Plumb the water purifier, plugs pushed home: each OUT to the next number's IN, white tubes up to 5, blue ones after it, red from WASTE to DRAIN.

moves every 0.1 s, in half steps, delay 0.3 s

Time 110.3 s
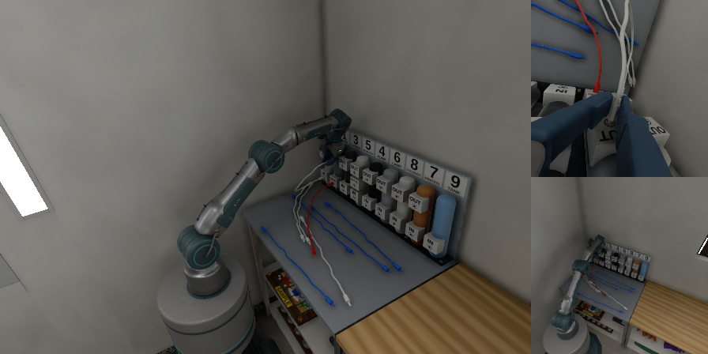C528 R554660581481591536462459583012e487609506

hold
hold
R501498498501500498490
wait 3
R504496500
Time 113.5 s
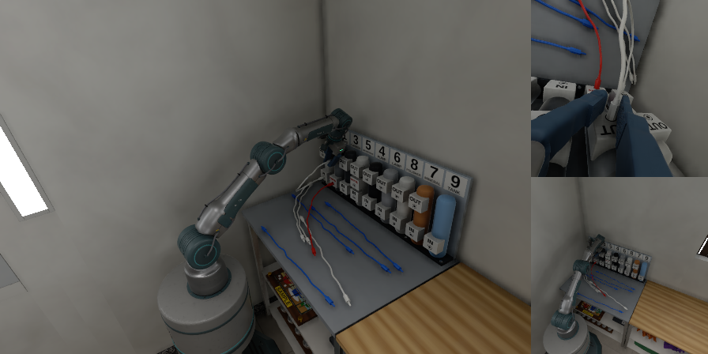C528 R556660582483591537462460583021e488611507

R474458457501504498500
R467466438500512500500
R469486413498524499500
R478508393496536498500
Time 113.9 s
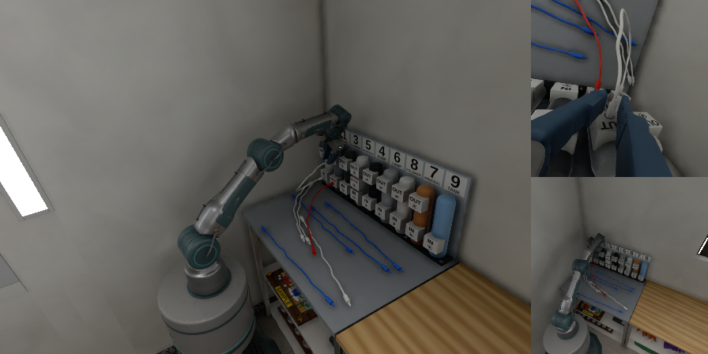C528 R554654578483591537462459583021e486606505

R484524379496542499500
R488530374496546501500
R488534373496548501500
R489534374496550500500
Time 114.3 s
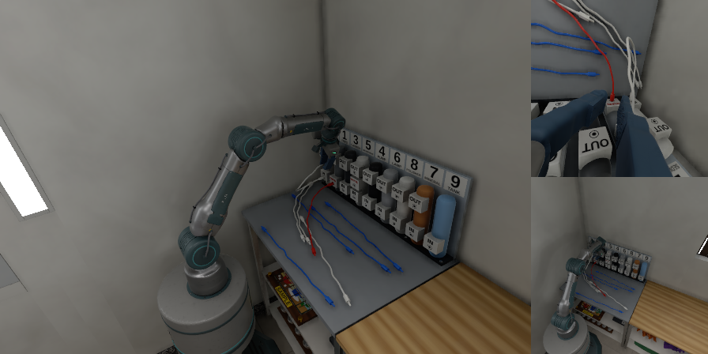C528 R548654560491592539479460589021e473588492

R488534374494550500500
R488534373494548500500
R489534372494548501500
R487534371494548502500
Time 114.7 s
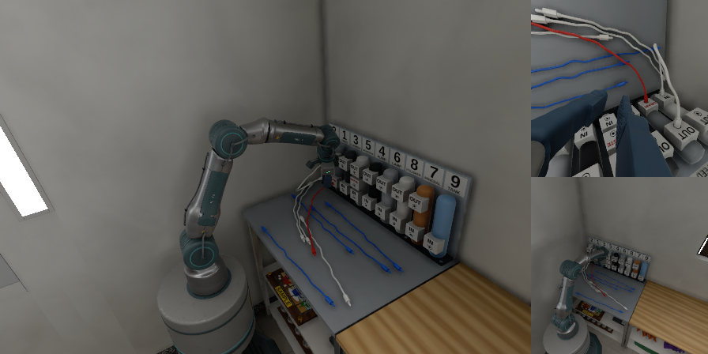C528 R546661533505592538512462592021e460577478

R488534372494548502500
R488534373495550503500
R488534373496550500500
R488534372496548501500
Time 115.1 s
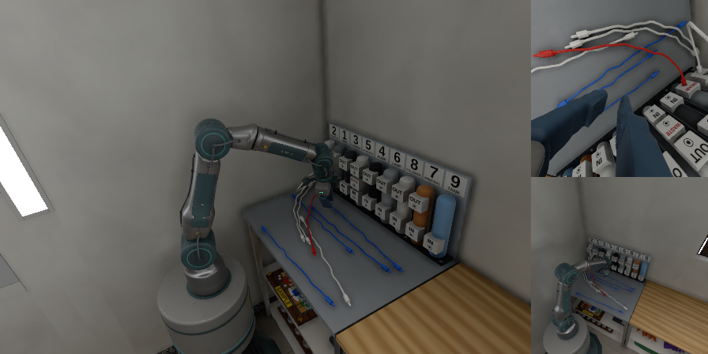C528 R544669507516593532543464583021e450572469

R488534371494548502500
R488536370496550504500
R487534372496548505500
R486534372496546502500
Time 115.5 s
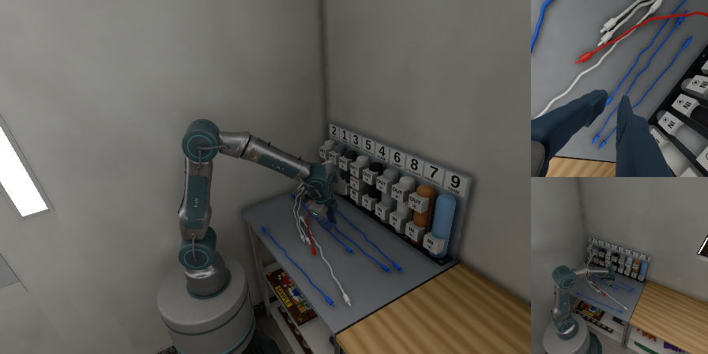C528 R541677480525594523570466563021e444569463

R487534373496540503500
R486534372497534503500
R488534378497524503500
R489532388496512501500
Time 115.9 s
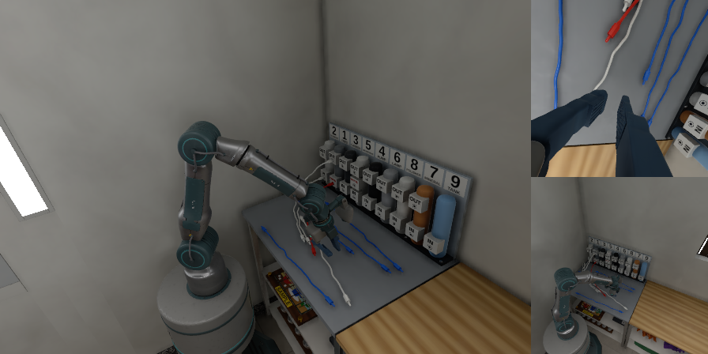C528 R539685453529595513588468536021e443569457

R492522415
R493512445498502500500
R496504474
hold
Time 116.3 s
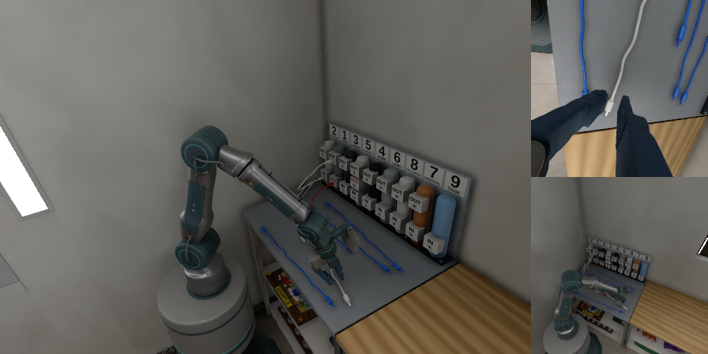C528 R536692429529595508593469523021e448571450

R500498500
hold
hold
hold
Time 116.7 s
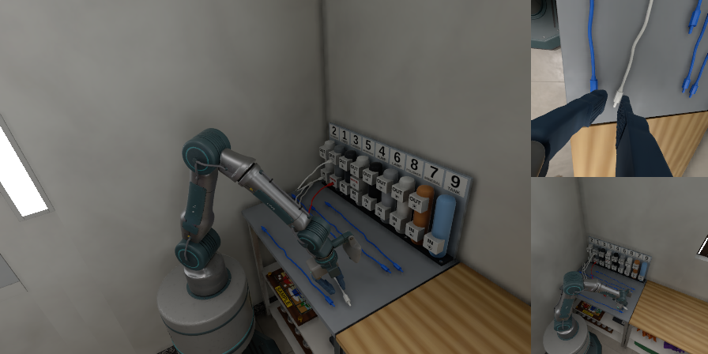C528 R536693423530595508593470522021e449572447

R497498503
hold
hold
R498496501
hold
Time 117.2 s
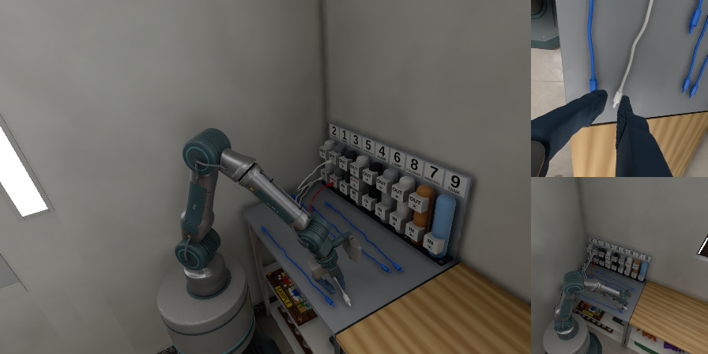C528 R536693424529595507593470522021e450572447

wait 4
R507510506500502500500
R516524510500504500500
R525538514498506500500
R527544517498508500500
R522542513
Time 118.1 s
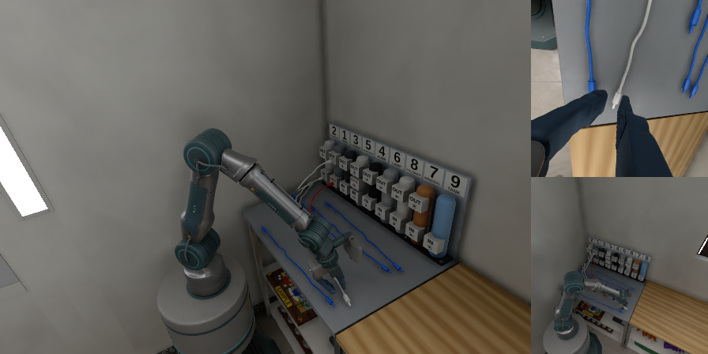C528 R537695425529595507593470521021e450572447

R511536506500504500500
R502528502
R498520502
R498508502
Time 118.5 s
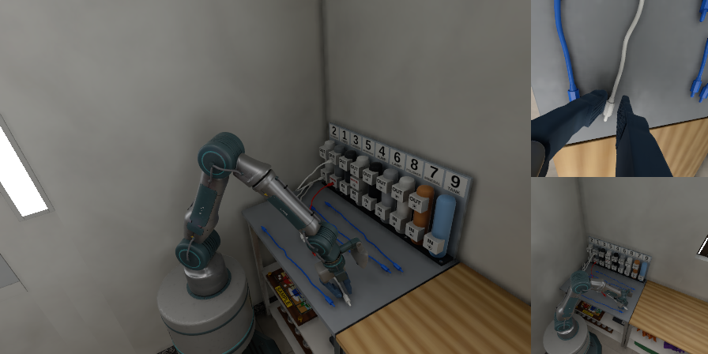C528 R542704427529596505594470518021e459576446

hold
hold
R498502502500500500496
hold
hold
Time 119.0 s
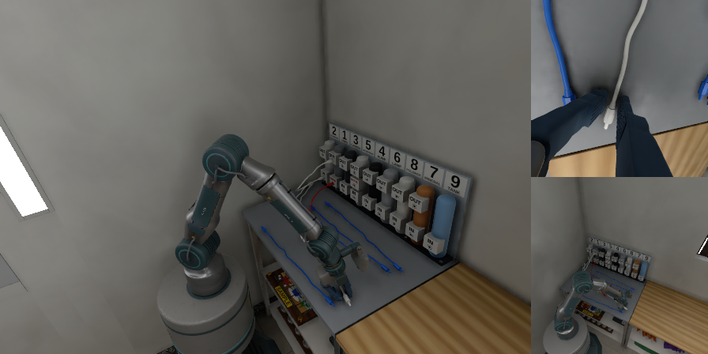C528 R542707427529596505594470517021e462578445

hold
R498500500
R498502500
R500504500
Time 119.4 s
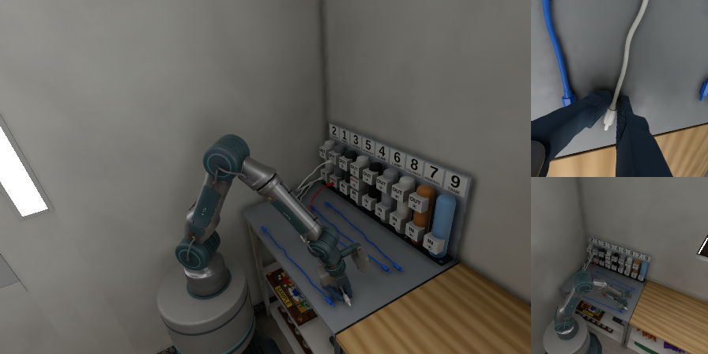C528 R542708427529596505594471517017e463578445

R500504500500500498494
hold
hold
hold
hold
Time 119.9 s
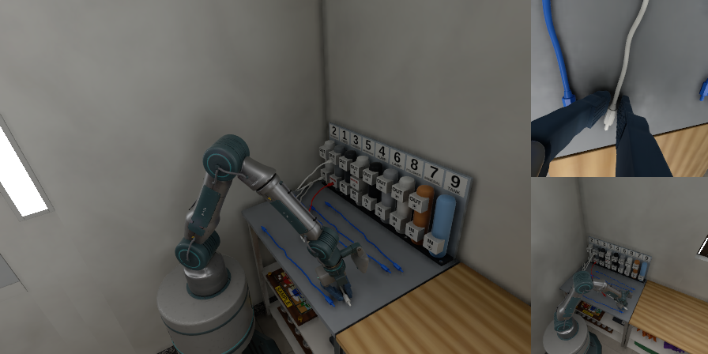C528 R542708427529596505594470517016e463578445

hold
R502496500
R506490499
R526480492
R549476487
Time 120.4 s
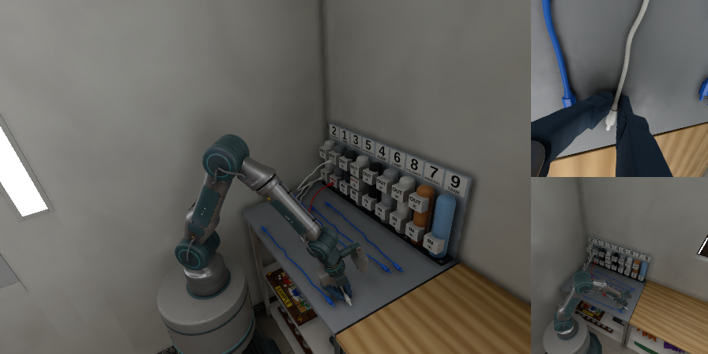C528 R542708427530595505594470517012e463578445

R577484479
R598492473
R609496469
R609494469
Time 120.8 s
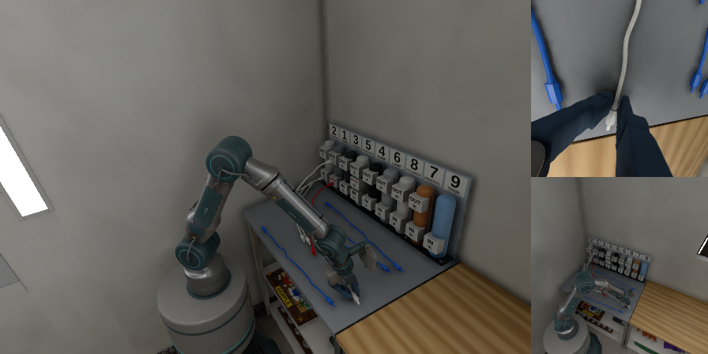C528 R550705425529595505594470517012e465579445

R599480469496500499500
R583458470494500499500
R556420472488500498500
R531390475484496499500
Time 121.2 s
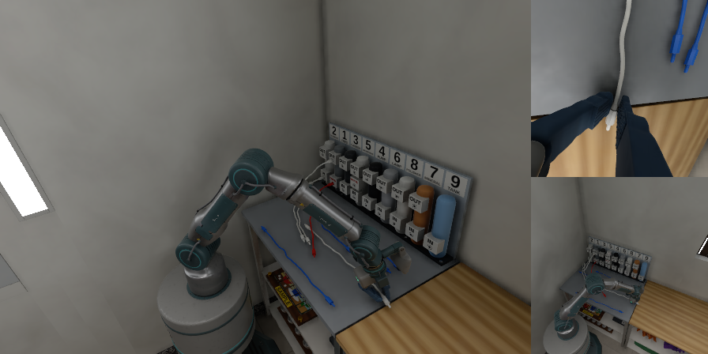C528 R573704419529596505594471517012e478589441

R516366481482488499500
R507360485482480498500
R502356490480474498500
R502356494480470499500
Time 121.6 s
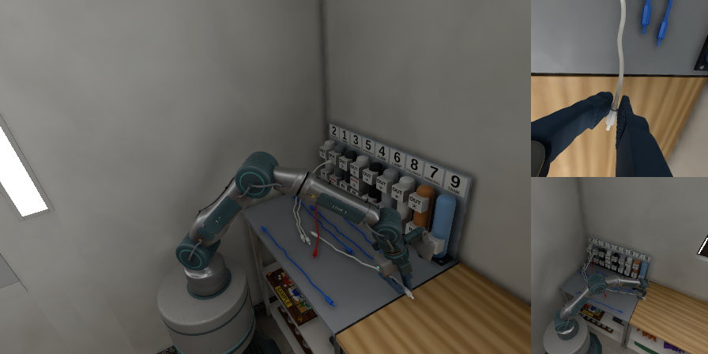C528 R584687413528596497594473521012e482592441

R502358494482468498500
R500364494483464495500
R497376496485456495500
R494388499487446495500
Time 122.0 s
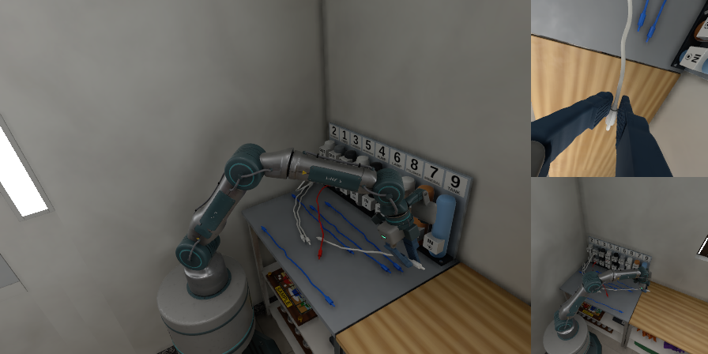C528 R585657411530595490587477543012e476586444

R494400498492438494500
R491406498492434494500
R492408500493432493500
R489410505494432492500
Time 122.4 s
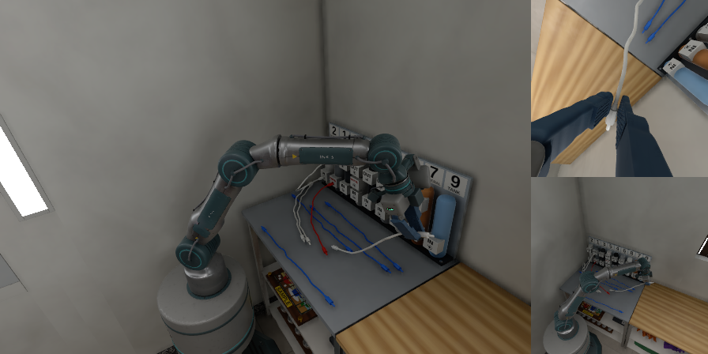C528 R585632410537592491566480572012e472583444

R484420518496432493500
R476432537497432493500
R463456573499434496500
R448474605500436498500
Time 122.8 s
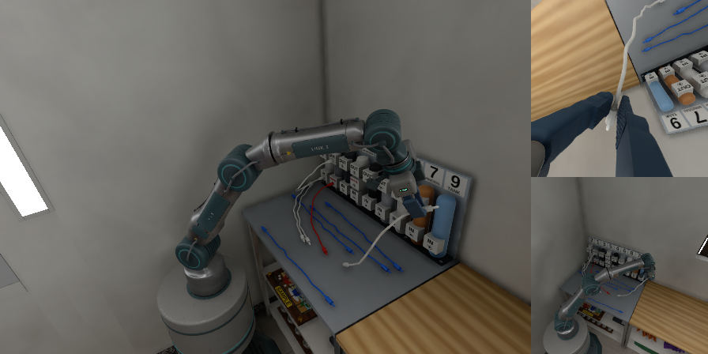C528 R583613410543590507523482596012e472584440

R438488626500438500500
R436494632502438500500
R436498633502438500500
R435500634502438501500
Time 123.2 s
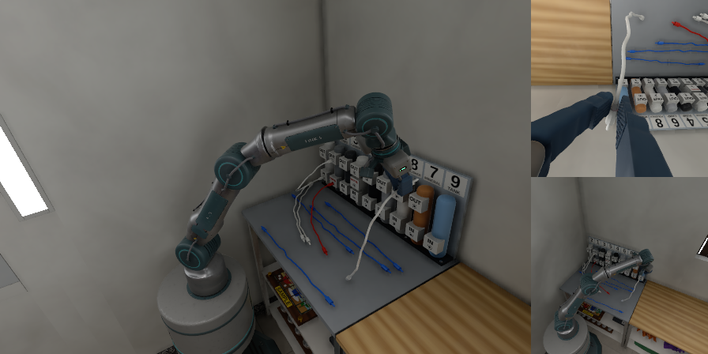C528 R575605427537589525476483596012e470583441

R434498635500436500500
R434498633502436501500
R435500633500438503500
R438506632500440503500
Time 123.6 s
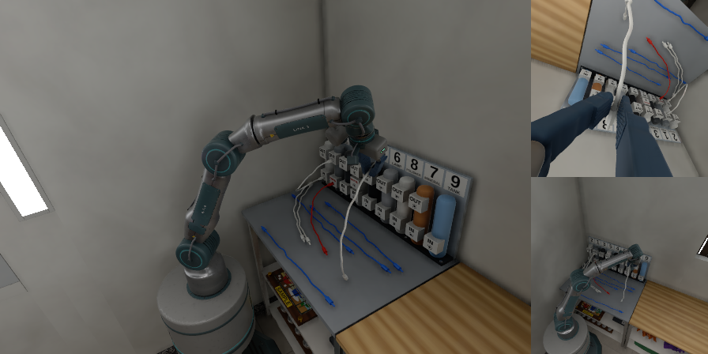C528 R562605455523589539437483575012e461576450

R447524627498440504500
R455544622496442505500
R464566616492446506500
R470578614489448506500
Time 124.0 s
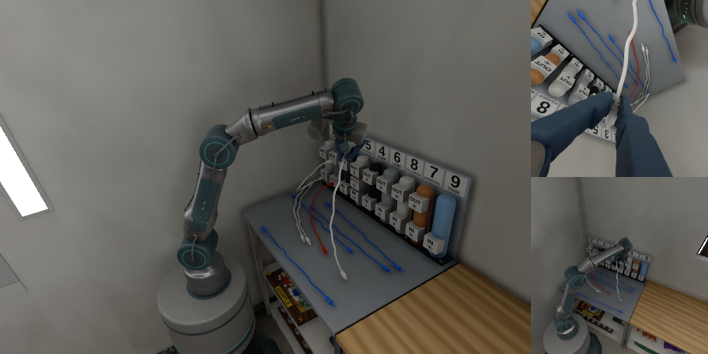C528 R549606482503590544410483540012e457574458

R476584609489452505500
R481588604488460504500
R496594588486480505500
R512604572484504504500
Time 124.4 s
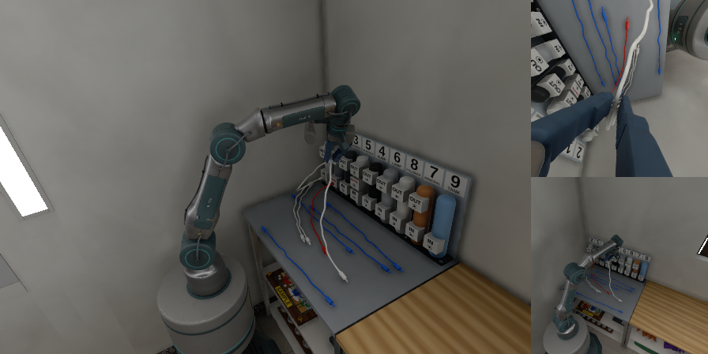C528 R543621506483592536402481504012e461576467

R531614557484528506500
R540620548484542506500
R545622543482550507500
R539616547485552508500
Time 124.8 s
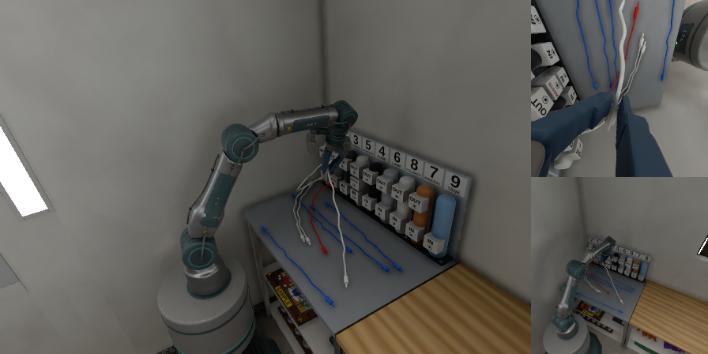C528 R544642524477594524403477497012e469581478

R525602552490556511500
R509588558496562512500
R495572566501566511500
R486562572505568511500
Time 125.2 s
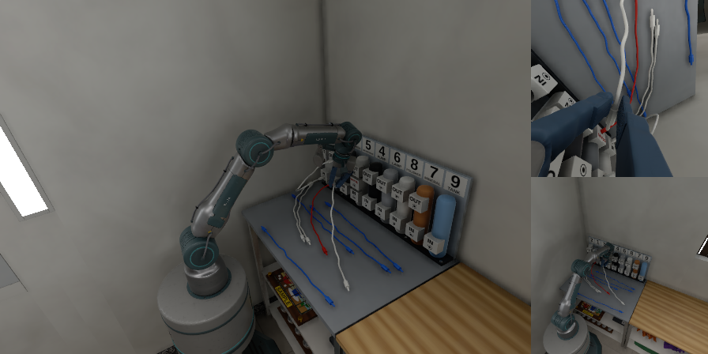C528 R553667534478595520410472533012e479590485

R483554572507568509500
R489552565509562508500
R502544552508546506500
R516536538505530503500
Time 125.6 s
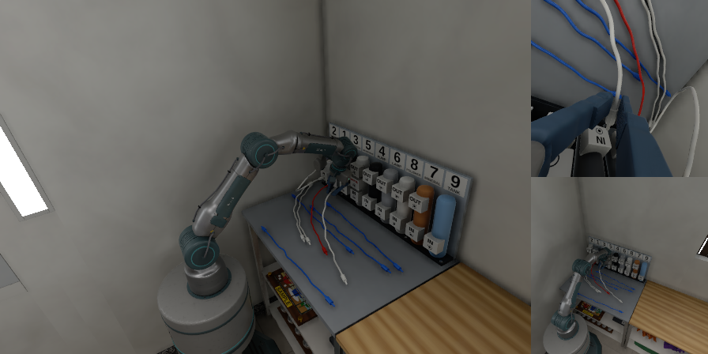C528 R551683549481593530437465570012e482595491

R520520522
R515510509503506499500
R508502501
hold
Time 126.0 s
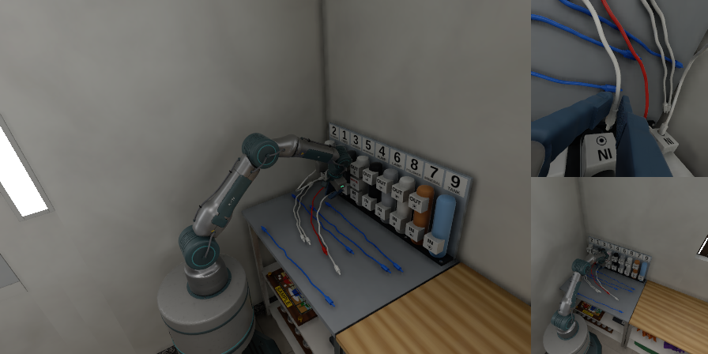C528 R553693559487591538461460583012e483597494

hold
hold
hold
hold
R499496497
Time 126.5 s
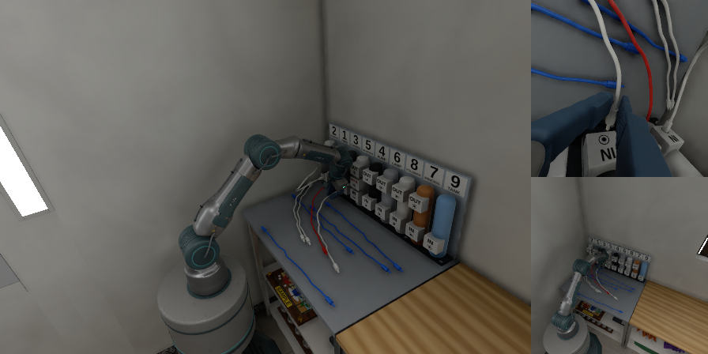C528 R555694560488591539462459583012e484599495

hold
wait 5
R509498504501500498500
R520498509502502496500
R518498508
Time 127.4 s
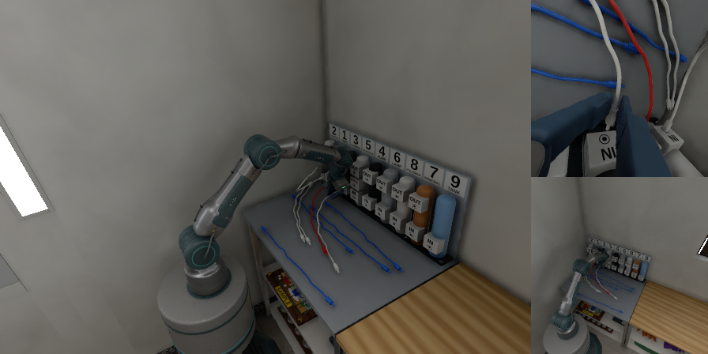C528 R555694560488591539462459583012e484599495

R511498505501500498500
R509496504
R509496504
R512496503
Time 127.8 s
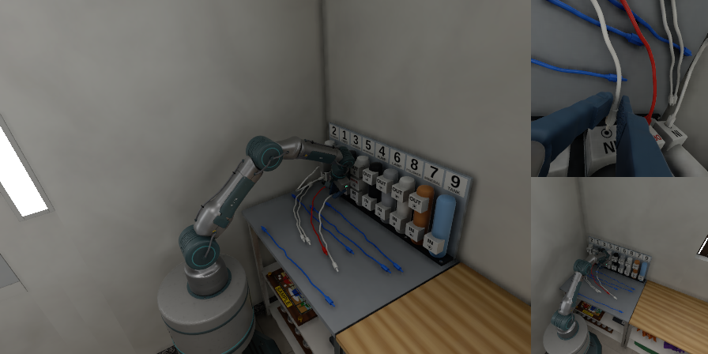C528 R558694561489591540462459583012e486601496

R510496502
R508496501
hold
hold
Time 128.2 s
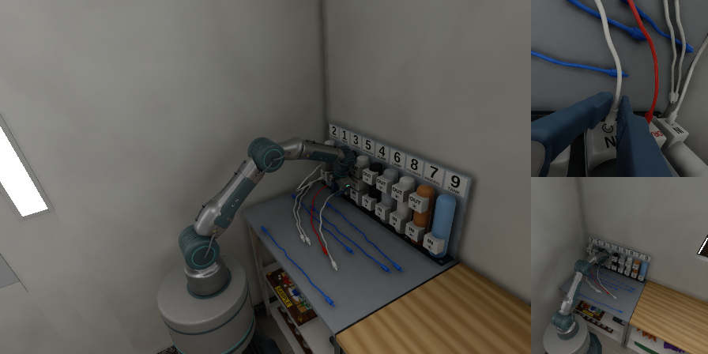C528 R560693562489591540462459583012e487603496

hold
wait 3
R504494500
hold
hold
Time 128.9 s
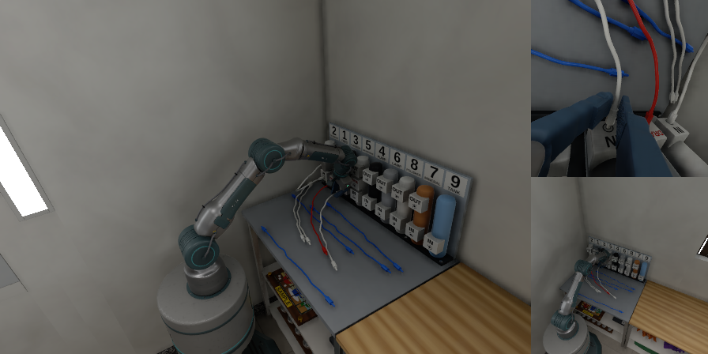C528 R560693562489591540462459583012e488603497

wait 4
R506494501501502498495
R506494501501502498504
hold
hold
hold
R508496501
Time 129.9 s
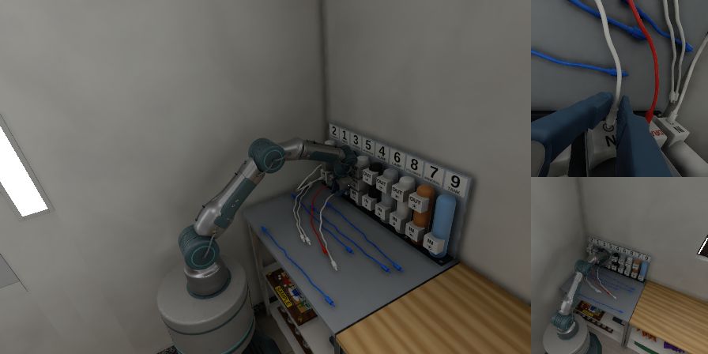C528 R560693562489591539462459583012e488603497

R510496502
hold
R511496505
hold
R504494500
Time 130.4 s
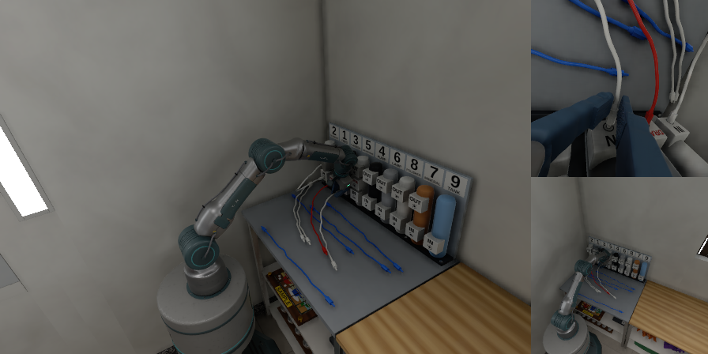C528 R561693562489591539462459583012e488604497

hold
hold
hold
hold
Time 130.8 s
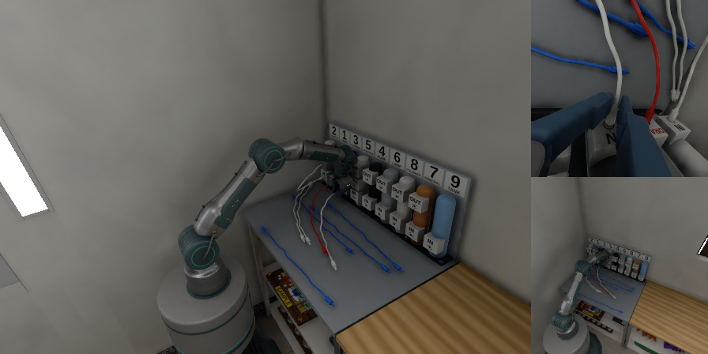C528 R561693563490591540462459583011e488604497

hold
hold
hold
hold
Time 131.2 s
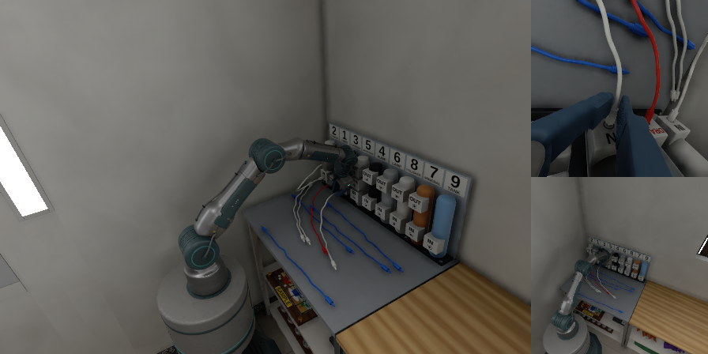C528 R561693563490591540462459583011e488604497

R504496500500500500504
hold
hold
hold
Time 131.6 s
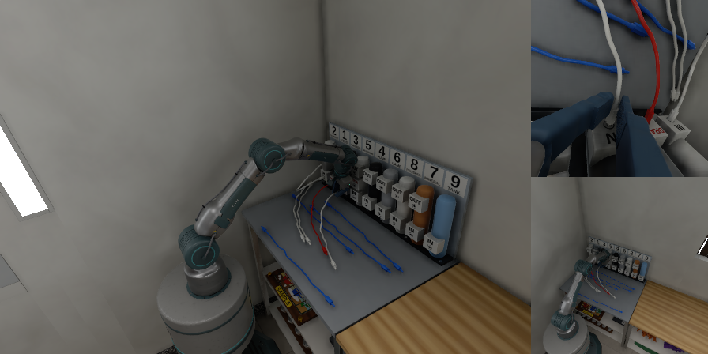C528 R561693563490591540462459583011e488604497

hold
hold
hold
hold
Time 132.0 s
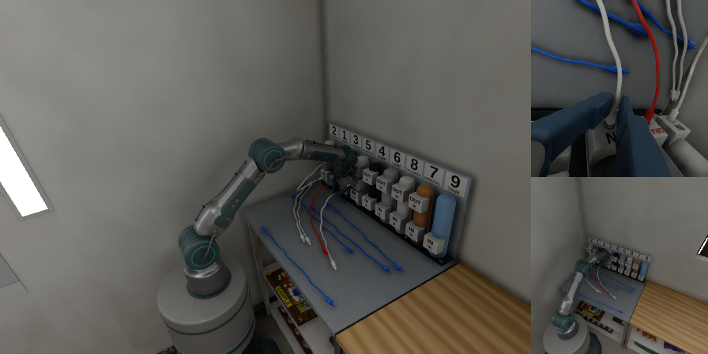C528 R561693563490591540462460583011e488604497

hold
hold
hold
hold
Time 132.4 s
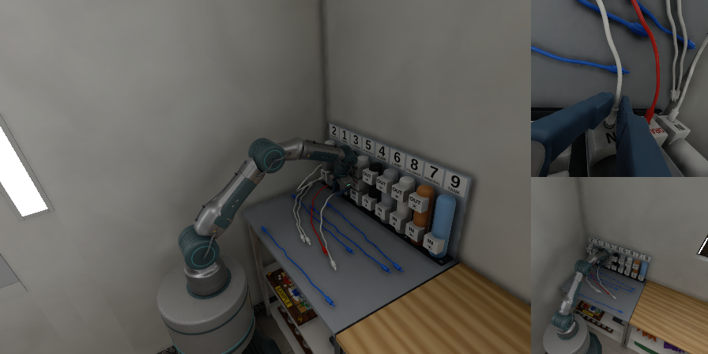C528 R561693563490591540462460583011e488604497

hold
hold
hold
hold
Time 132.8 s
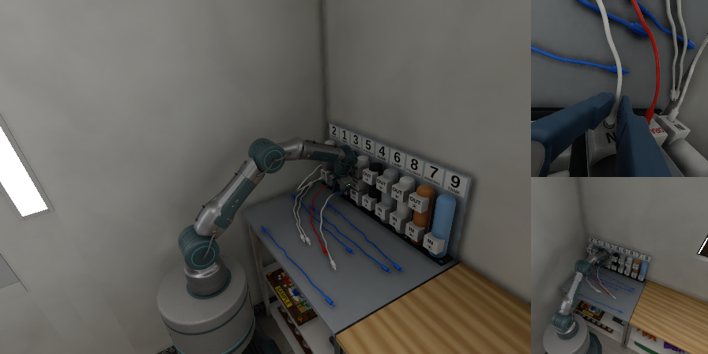C528 R561693563490591540462459583010e488604497

hold
hold
hold
hold
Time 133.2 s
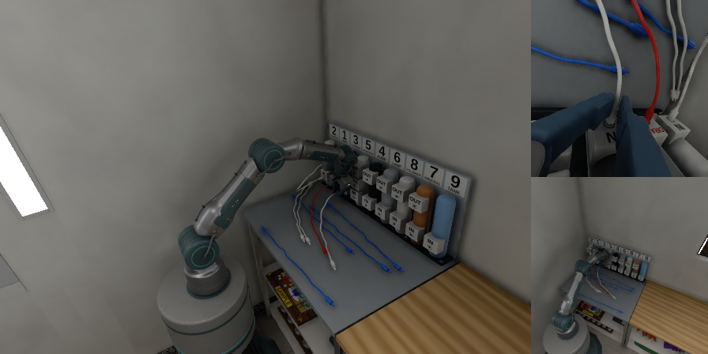C528 R562693563490591540462460583009e488604497

hold
hold
hold
hold
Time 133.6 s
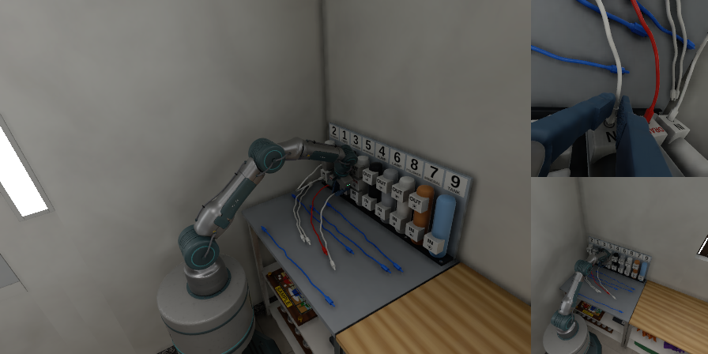C528 R562693563491591540462460583008e488603497

hold
hold
hold
hold
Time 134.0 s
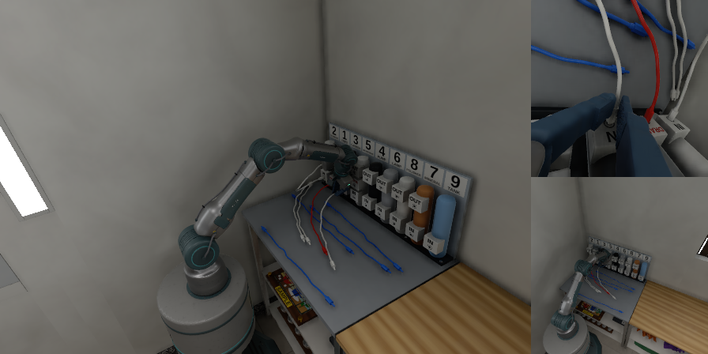C528 R562693563491591540462460583008e488603497

hold
R502500501500498500509
hold
hold
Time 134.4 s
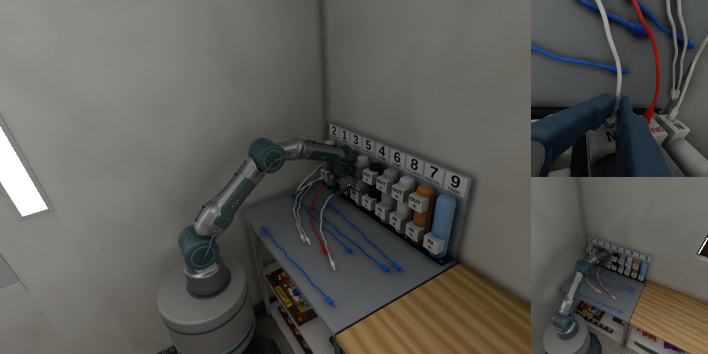C528 R562693563491591540462460583007e488603497

R500500500
R496502498499500502512
hold
hold
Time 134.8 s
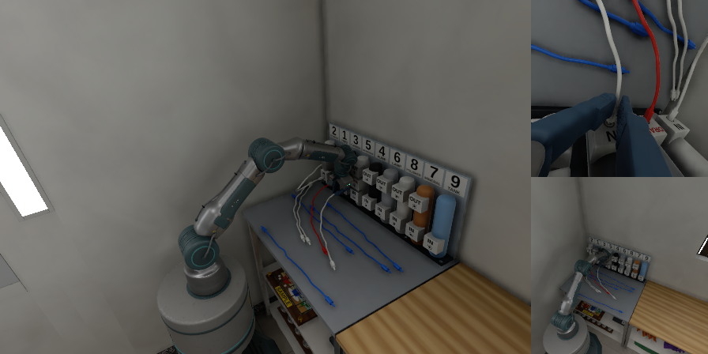C528 R562692563491591540461460583007e488603497

R496498498
hold
R492500499
R486502498502500496500
R479504498502502494500
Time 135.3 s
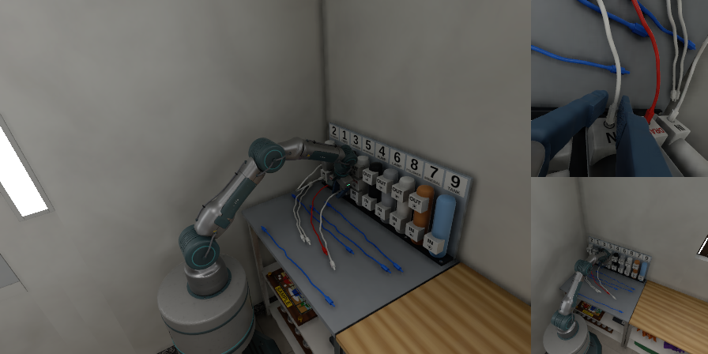C528 R561693563490591540462460583019e488603497

R477504497504502495500
R485506494
R496504490501500498500
R505502493
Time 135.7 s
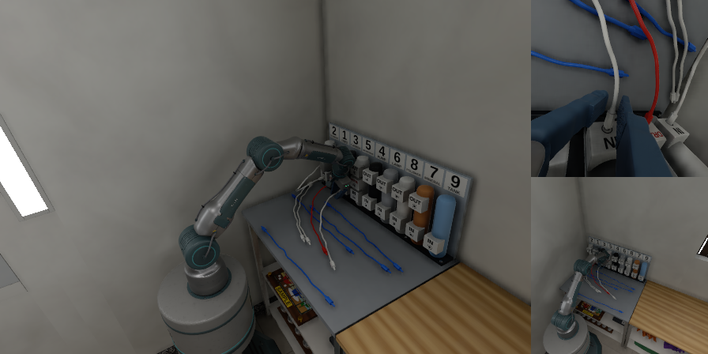C528 R559694562492591540461460583019e486601496

R507500499
R507498503
hold
hold
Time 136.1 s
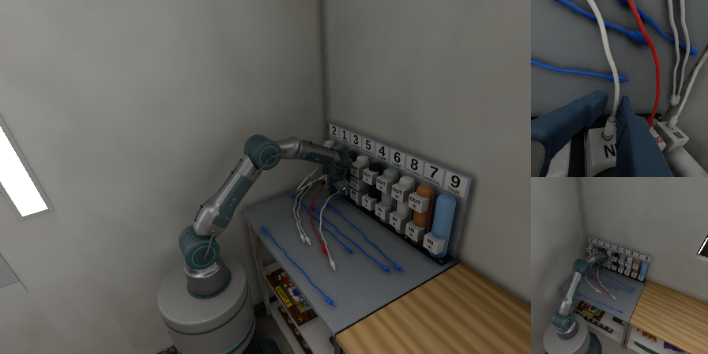C528 R558695561494591542461459583019e485599495

R498498499500500500487
hold
hold
hold
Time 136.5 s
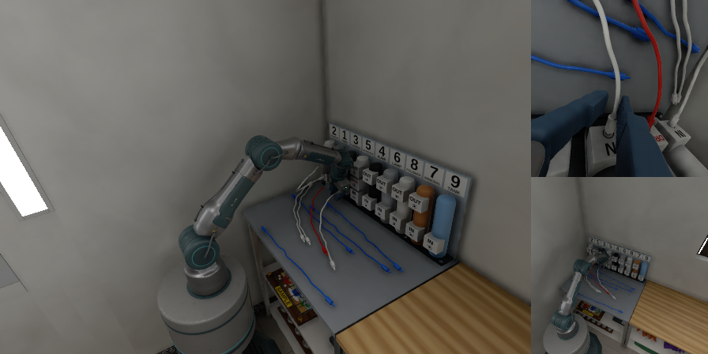C528 R559695562493591541461459583019e485600496

hold
hold
R500496500500500500497
hold
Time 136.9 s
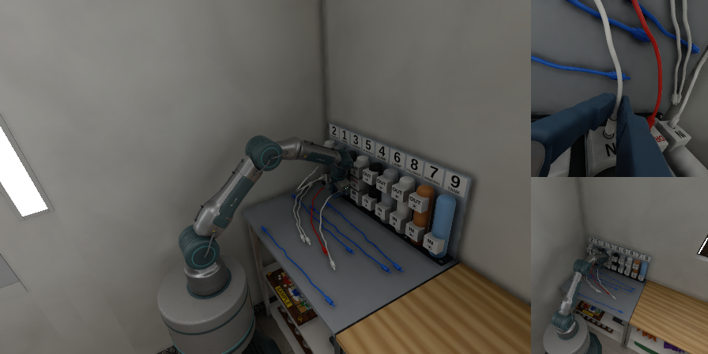C528 R559696562493591541461459583008e486600496

hold
R498494499498500504500
R498494499497500507500
R502494501
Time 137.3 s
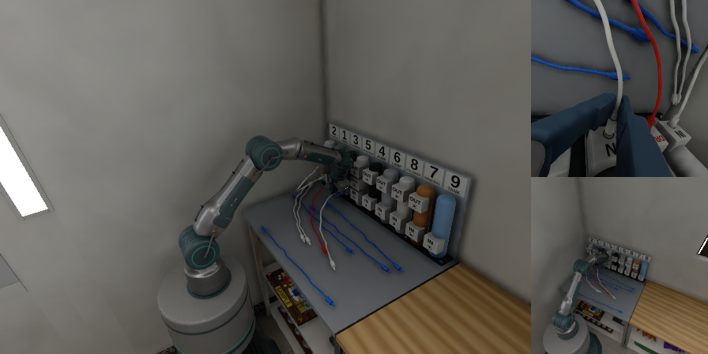C528 R559695562493591541461459583007e486600496

R509496504
R515498506
R520498509
R523498512
